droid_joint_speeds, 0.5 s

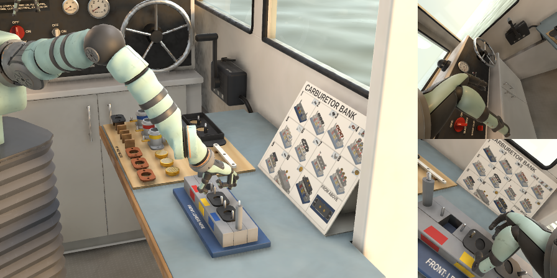R joints 34 116 -101 88 47 25 73, 235 -691 79, 11 16 -98, 85 -53 1, 35, tips 13 6 94, 13 72 94, 5 37 62. L joints 59 98 -27 112 119 -94 64, 441 368 383, 0 0 -100, -100 0 0, 81, tips 13 10 103, 18 -89 104, 3 -89 105. Torso joints 314. Base. Camera -817 -1516 786, 72 58 -39, 63 -78 0

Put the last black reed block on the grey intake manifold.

[0.03, 0.46, 0.44, 0.80, -0.25, -0.71, 0.64, 0.56, 0.000, 0.000, 0.000, 0.000, 0.000, 0.000, 0.000, 0.000, 0.000, 0.00, -0.01, 0.00, 0.00, -0.01, 0.00, 0.01, 0.00, 0.000, 0.000, 0.000, 0.000, 0.000, 0.000, 0.000, 0.000, 0.000, 0.002, 0.000, 0.000, 0.000]
